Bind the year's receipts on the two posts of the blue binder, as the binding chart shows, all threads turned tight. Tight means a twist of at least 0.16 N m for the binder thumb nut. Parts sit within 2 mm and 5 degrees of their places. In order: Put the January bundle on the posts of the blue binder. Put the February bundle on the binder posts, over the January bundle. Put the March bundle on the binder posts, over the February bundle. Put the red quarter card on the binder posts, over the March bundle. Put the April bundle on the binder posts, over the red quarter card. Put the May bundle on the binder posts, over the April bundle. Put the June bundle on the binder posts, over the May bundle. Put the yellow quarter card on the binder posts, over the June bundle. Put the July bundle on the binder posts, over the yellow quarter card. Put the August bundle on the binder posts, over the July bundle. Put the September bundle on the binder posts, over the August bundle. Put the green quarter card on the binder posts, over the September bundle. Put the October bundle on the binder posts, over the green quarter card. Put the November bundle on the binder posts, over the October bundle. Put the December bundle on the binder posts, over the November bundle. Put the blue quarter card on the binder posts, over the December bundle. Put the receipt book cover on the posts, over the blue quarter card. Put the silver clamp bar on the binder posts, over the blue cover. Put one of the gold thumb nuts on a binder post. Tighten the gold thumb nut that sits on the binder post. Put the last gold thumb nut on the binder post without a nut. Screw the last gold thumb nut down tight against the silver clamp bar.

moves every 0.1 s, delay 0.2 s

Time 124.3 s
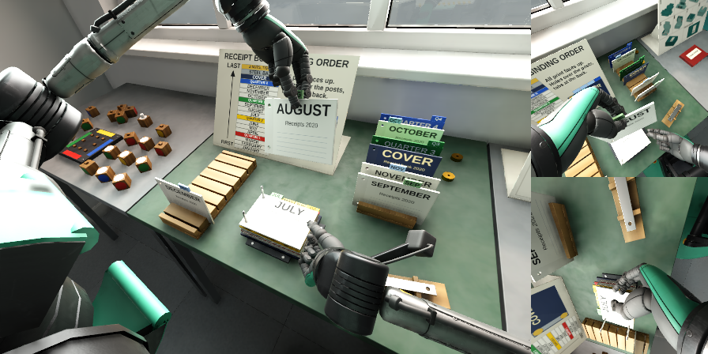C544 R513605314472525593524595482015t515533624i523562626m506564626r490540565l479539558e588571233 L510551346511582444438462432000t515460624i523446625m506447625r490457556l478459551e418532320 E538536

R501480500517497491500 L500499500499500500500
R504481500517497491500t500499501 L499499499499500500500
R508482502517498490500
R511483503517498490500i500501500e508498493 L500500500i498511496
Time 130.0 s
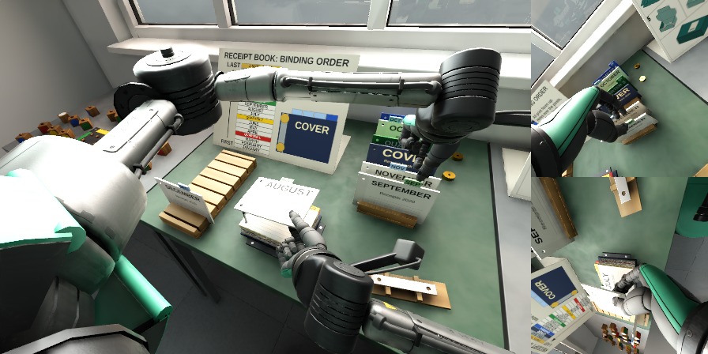C544 R504596315472509596511599494000t515540624i523554625m507554625r490542556l478542551e584575234 L562582329499600500452500412014t515468624i524438626m506439625r490460566l479461559e468534328 E538536

R500500500501500500500 L500501500
R501505501503499500500 L499508501500499499500
R501510500504498500500 L499515502e498504500
R501511500503498500500 L499517502499499500500e499504500
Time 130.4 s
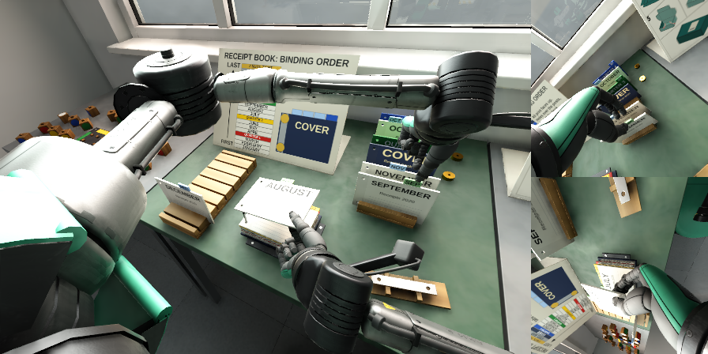C544 R504596315472509596511599494000t515540624i523554625m507553625r490542556l478542551e584575234 L562583329500600500452500412014t515468624i524438626m506439625r490460566l479461559e468534329 E538536

R500509499 L499515501499499500500
R500507499 L499513500
R500506500 L499509500t500497500i500504500m500503500
R500504500 L500505500t500495500i500506500m500505500
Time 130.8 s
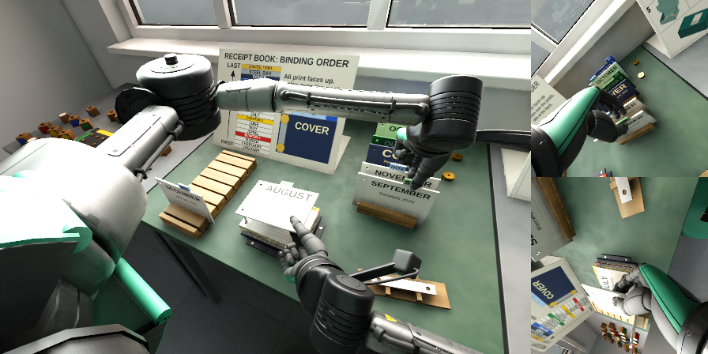C544 R505600316470505595511599498000t515540624i523554625m507553625r490542556l478542551e585577231 L562589330500600500454500411014t515468624i524438626m506439625r490460566l479461559e467537329 E538536

L500503500t500495500i500507500
Lt500495500i500507499m500505500
Lt500495500i500506499m500505500
Lt500500499i500502500m500505500
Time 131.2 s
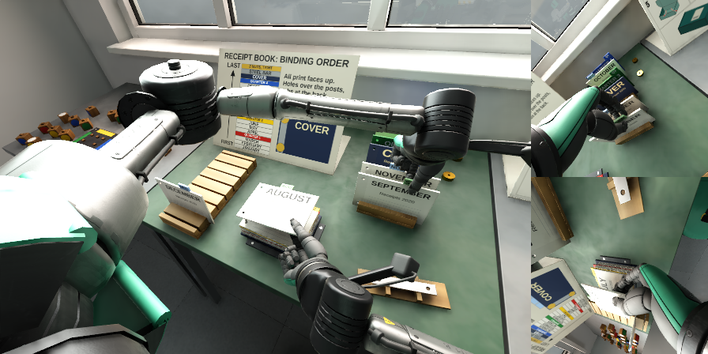C544 R505602315470505595511599498000t515540624i523554625m507554625r490542556l478542551e585577231 L562593330500600499454500411006t515463624i524443626m506443625r490460566l479461559e467538329 E538536

Lt501495498i499503499m500501499
Lt502486495i498507497m500504497r500500498l500499498
Lt502477491i497510495m499507495r500500497l501500497
Lt503476490i497511495m499509495l501500497
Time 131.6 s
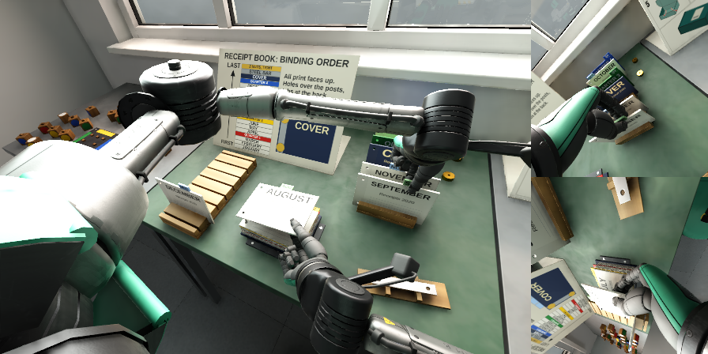C544 R505602315470505595511599498000t515540624i523554625m507553625r490542556l478542551e585577231 L562593330500600499454500411002t515463625i524447626m506447626r490460566l479461559e467538329 E538536

L500500499t502478491r500500497l501500497
Lr500500497
Ll500500498
R500502501499500498500 L500494500r500500497l500500498
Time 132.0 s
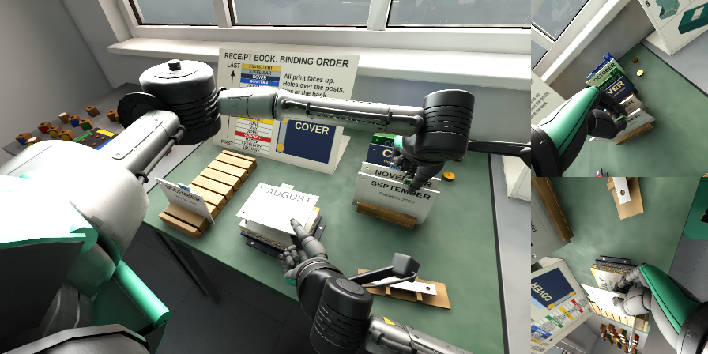C544 R505602315470505595511599498000t515540624i523554625m507553625r490542556l478542551e585577231 L562593330500600499454500411000t515460624i524447625m506446625r490460562l479461556e467538329 E538536

R500505502497500494500 L500483500
R499505503495500492500 L500471500r500499497l500499498
R498502504491500491500 L500462500e500483500
R498501504490500491500 L500456500e500479500
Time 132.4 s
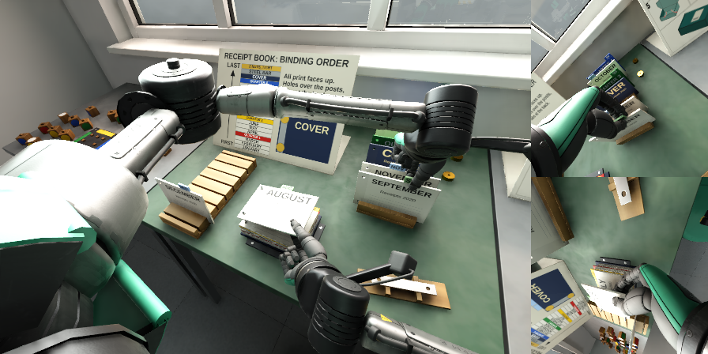C544 R505603316470508595515599496000t515540624i523554625m507553625r490542556l478542551e584576232 L562590330500600499454500411000t515460624i524447625m506446625r491460559l479461553e467537329 E538536

R499499503491500493500 L500450501r499499499l500499499e501477499
R499499503494500496500t501511496i499494498m499495498 L496448502499500500500
R498498503497500498500t500499500i500499500m500499500 L491447503497501500500
R497499503i500500499m500501500 L479457507493503501500r500498499l500499499
